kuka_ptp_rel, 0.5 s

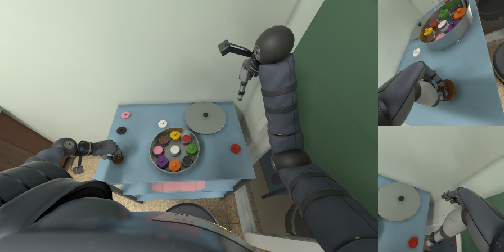R joints 52 1 -29 103 8 -115 32, 573 -53 373, 0 0 -100, 100 0 0, 96, tips 15 -12 123, 21 106 124, 4 106 125, -13 107 122, -28 104 102. L joints -45 51 22 100 93 -49 -70, 286 446 43, 0 0 -100, -72 70 0, 0, tips 15 -36 124, 17 -59 125, 6 -43 68, -10 -40 61, -21 -40 55. Torso joints 838. Base. Camera 119 20 719, 55 15 -82, 27 -96 0

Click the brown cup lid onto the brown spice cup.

R: PTP_REL {A1 0.01, A2 -0.02, A3 -0.03, A4 0.05, A5 -0.02, A6 -0.06, A7 0.02}
L: PTP_REL {A1 12.42, A2 -1.43, A3 -11.59, A4 15.70, A5 -36.96, A6 1.50, A7 54.07}
L: SET_middle({middle_x 0.1, middle_y -0.1, middle_z -2.8})
L: SET_ring({ring_x 0.1, ring_y -0.9, ring_z -2.6})
L: SET_little({little_x -0.7, little_y -0.5, little_z -2.6})
